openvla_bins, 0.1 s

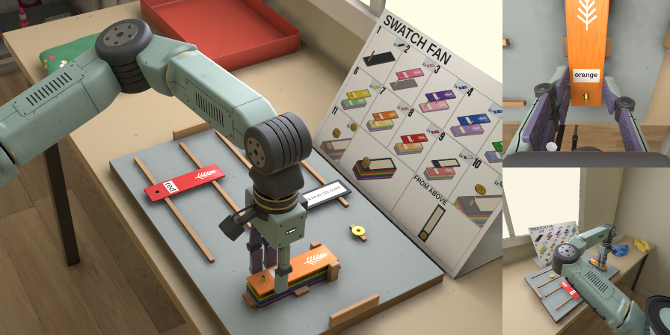R 32 158 1129, -1 77 63, 51 55 -66, 39. Base. Camera 903, 1 -78 -63

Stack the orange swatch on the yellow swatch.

128 129 129 128 128 128 64 128 128 128
